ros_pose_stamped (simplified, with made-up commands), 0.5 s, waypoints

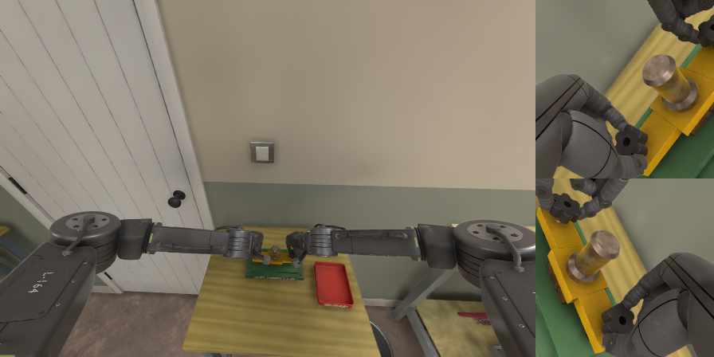R 518 -70 76, -1 -1 -100, 86 52 -1, 11, tips 12 23 104, 12 56 105, 5 36 60, -8 34 53, -17 33 48. L 518 54 76, -1 0 -100, -96 28 1, 11, tips 12 -23 104, 12 -56 106, 6 -37 59, -8 -33 53, -17 -33 48. Base. Camera 142 3 672, 81 3 -59, 4 -100 0
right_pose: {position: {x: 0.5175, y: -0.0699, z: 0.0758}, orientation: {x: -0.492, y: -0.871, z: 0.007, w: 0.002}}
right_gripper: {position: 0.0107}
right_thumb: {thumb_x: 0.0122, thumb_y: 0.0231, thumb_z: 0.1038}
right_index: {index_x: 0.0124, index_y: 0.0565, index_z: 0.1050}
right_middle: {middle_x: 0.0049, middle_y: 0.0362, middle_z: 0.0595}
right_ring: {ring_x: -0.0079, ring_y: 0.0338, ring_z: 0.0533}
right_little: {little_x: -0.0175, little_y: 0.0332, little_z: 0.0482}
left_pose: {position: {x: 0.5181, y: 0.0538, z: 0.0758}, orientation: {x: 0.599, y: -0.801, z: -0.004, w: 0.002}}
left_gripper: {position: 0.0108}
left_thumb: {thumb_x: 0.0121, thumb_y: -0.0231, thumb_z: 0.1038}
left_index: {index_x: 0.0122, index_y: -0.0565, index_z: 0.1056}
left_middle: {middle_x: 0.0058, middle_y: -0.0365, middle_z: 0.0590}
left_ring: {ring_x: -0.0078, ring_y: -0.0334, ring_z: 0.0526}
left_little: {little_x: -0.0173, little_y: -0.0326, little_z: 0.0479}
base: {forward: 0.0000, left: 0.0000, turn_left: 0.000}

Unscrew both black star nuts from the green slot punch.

right_pose: {position: {x: 0.5195, y: -0.0711, z: 0.0810}, orientation: {x: -0.286, y: -0.958, z: 0.003, w: 0.001}}
right_gripper: {position: 0.0000}
right_thumb: {thumb_x: 0.0140, thumb_y: 0.0353, thumb_z: 0.1008}
right_index: {index_x: 0.0144, index_y: 0.0420, index_z: 0.1013}
right_middle: {middle_x: 0.0049, middle_y: 0.0362, middle_z: 0.0554}
right_ring: {ring_x: -0.0088, ring_y: 0.0337, ring_z: 0.0499}
right_little: {little_x: -0.0176, little_y: 0.0333, little_z: 0.0454}
left_pose: {position: {x: 0.5183, y: 0.0546, z: 0.0801}, orientation: {x: 0.757, y: -0.653, z: 0.000, w: -0.001}}
left_gripper: {position: 0.0000}
left_thumb: {thumb_x: 0.0138, thumb_y: -0.0339, thumb_z: 0.1006}
left_index: {index_x: 0.0143, index_y: -0.0409, index_z: 0.1010}
left_middle: {middle_x: 0.0058, middle_y: -0.0366, middle_z: 0.0538}
left_ring: {ring_x: -0.0082, ring_y: -0.0334, ring_z: 0.0498}
left_little: {little_x: -0.0171, little_y: -0.0327, little_z: 0.0446}
base: {forward: -0.0001, left: -0.0002, turn_left: 0.000}
